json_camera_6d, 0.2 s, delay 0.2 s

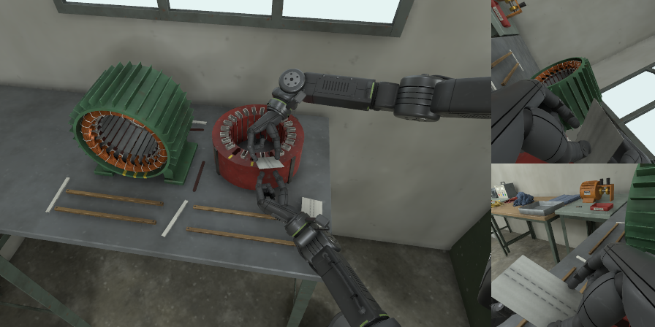R 43 -17 794, 9 100 -1, -99 9 -10, 31, tips 13 4 104, 13 59 105, 5 37 58, -8 34 52, -18 33 47. L 55 29 757, -10 -93 35, 99 -8 7, 9, tips 12 -24 104, 13 -54 105, 5 -37 62, -8 -33 56, -18 -33 50. Base. Camera 742, 0 -67 -75
{"right": {"position": [0.043, -0.017, 0.794], "rotation": [0.104, -0.018, -0.994, -0.991, 0.086, -0.105], "gripper": 0.031, "thumb": [0.013, 0.004, 0.104], "index": [0.013, 0.059, 0.105], "middle": [0.005, 0.037, 0.058], "ring": [-0.008, 0.034, 0.052], "little": [-0.018, 0.033, 0.047]}, "left": {"position": [0.055, 0.029, 0.757], "rotation": [0.039, -0.359, -0.932, 0.995, -0.076, 0.071], "gripper": 0.009, "thumb": [0.012, -0.024, 0.104], "index": [0.013, -0.054, 0.105], "middle": [0.005, -0.037, 0.062], "ring": [-0.008, -0.033, 0.056], "little": [-0.018, -0.033, 0.050]}, "base": [0.000, 0.000, 0.000]}

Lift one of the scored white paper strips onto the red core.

{"right": {"position": [0.040, -0.011, 0.804], "rotation": [0.110, -0.009, -0.994, -0.991, 0.080, -0.110], "gripper": 0.016, "thumb": [0.013, 0.009, 0.104], "index": [0.013, 0.055, 0.105], "middle": [0.005, 0.037, 0.058], "ring": [-0.008, 0.034, 0.052], "little": [-0.018, 0.033, 0.047]}, "left": {"position": [0.055, 0.029, 0.757], "rotation": [0.039, -0.359, -0.932, 0.995, -0.075, 0.071], "gripper": 0.010, "thumb": [0.012, -0.024, 0.105], "index": [0.012, -0.055, 0.105], "middle": [0.005, -0.037, 0.062], "ring": [-0.008, -0.033, 0.056], "little": [-0.018, -0.033, 0.050]}, "base": [0.000, 0.000, 0.000]}
